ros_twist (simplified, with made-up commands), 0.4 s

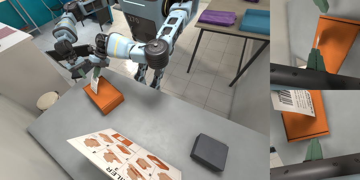R 578 -89 138, 3 34 -94, 100 -6 1, 0. L 542 30 192, 62 -2 -79, -79 5 -62, 0. Base. Camera 699 587 700, -37 -47 -80, -69 72 -11

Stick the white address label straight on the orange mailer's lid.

right_twist: {linear: {x: 0.014, y: 0.059, z: -0.011}, angular: {x: 0.00, y: 0.00, z: 0.00}}
right_gripper: {position: 0.000}
left_twist: {linear: {x: -0.001, y: 0.000, z: -0.071}, angular: {x: 0.00, y: 0.00, z: -0.02}}
left_gripper: {position: 0.000}
cmd_vel: {linear: {x: 0.000, y: 0.000}, angular: {z: 0.000}}
